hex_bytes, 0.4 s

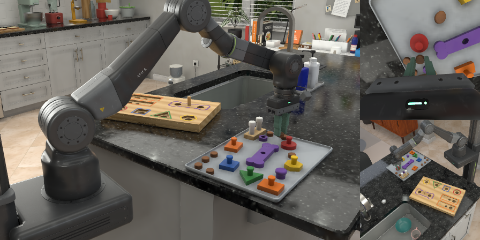R 331 482 1171, 0 100 0, -80 0 -61, 23. Base. Camera 531, 0 35 94, 100 1 0

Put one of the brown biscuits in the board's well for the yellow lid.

7F17FD739800800800D25800800800
